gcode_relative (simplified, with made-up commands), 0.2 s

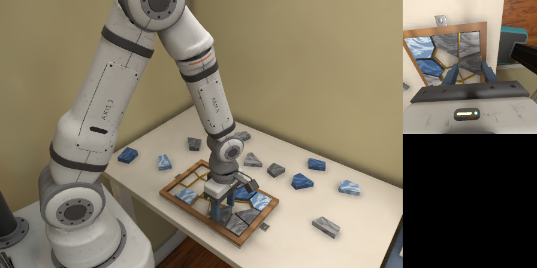R 396 -85 55, 0 0 -100, -99 -17 0, 55. Camera -22 -525 729, 51 64 -57, 77 -64 -3

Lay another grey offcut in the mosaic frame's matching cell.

G91 G1 X-0.3 Y-0.1 Z-5.5 A0.0 B0.0 C0.0 S45.5
